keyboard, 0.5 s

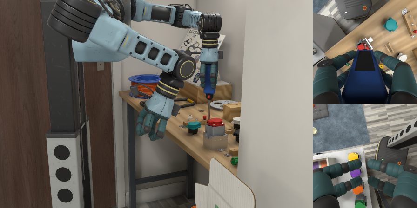R -37 379 980, -43 90 -8, -17 0 98, 9, tips 19 -13 109, 19 12 109, -19 13 109, -19 -13 109. L 193 327 1420, 1 100 -1, 25 1 97, 31, tips 19 24 130, 19 -24 130, -19 -25 130, -19 26 131. Base. Camera 575, 0 28 96, 100 1 0

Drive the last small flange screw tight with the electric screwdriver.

R> s1 L> a3 s2 i1 l1 x15
